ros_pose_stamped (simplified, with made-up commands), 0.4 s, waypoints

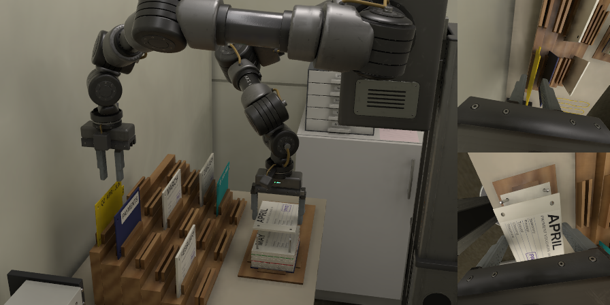R 271 -11 115, 0 0 -100, 100 1 0, 104. L 632 162 272, 0 0 -100, -100 -2 0, 28. Base. Camera 101 1290 830, 21 -90 -38, -98 -22 0
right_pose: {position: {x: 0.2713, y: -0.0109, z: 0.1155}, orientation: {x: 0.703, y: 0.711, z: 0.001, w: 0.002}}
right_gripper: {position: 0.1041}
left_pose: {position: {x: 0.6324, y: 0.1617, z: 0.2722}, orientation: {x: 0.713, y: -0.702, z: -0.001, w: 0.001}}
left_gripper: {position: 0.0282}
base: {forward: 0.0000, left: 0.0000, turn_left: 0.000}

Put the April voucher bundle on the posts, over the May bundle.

right_pose: {position: {x: 0.2706, y: -0.0106, z: 0.1162}, orientation: {x: 0.703, y: 0.711, z: 0.002, w: 0.002}}
right_gripper: {position: 0.0960}
left_pose: {position: {x: 0.6312, y: 0.1617, z: 0.2722}, orientation: {x: 0.713, y: -0.701, z: 0.001, w: 0.000}}
